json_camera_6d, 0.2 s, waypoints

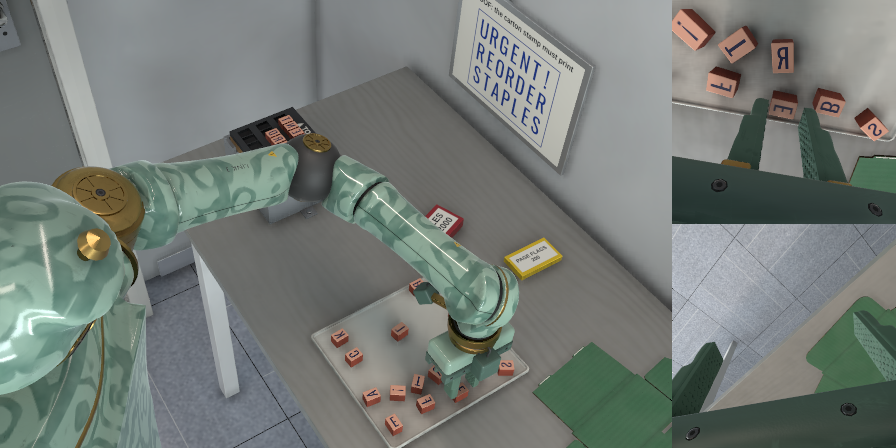R 102 426 697, -1 66 75, 2 -75 66, 110. L 179 226 1171, 0 67 74, 86 -38 34, 27. Base. Camera 1066, 0 -66 -75
{"right": {"position": [0.102, 0.426, 0.697], "rotation": [-1.000, -0.019, 0.009, 0.020, -0.748, 0.664], "gripper": 0.110}, "left": {"position": [0.179, 0.226, 1.171], "rotation": [-0.508, -0.640, 0.576, 0.861, -0.376, 0.342], "gripper": 0.027}, "base": [0.000, 0.000, 0.000]}

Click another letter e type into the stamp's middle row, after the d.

{"right": {"position": [0.102, 0.426, 0.697], "rotation": [-1.000, -0.018, 0.009, 0.020, -0.748, 0.664], "gripper": 0.110}, "left": {"position": [0.179, 0.234, 1.180], "rotation": [-0.509, -0.639, 0.577, 0.861, -0.377, 0.342], "gripper": 0.027}, "base": [0.000, 0.000, 0.000]}
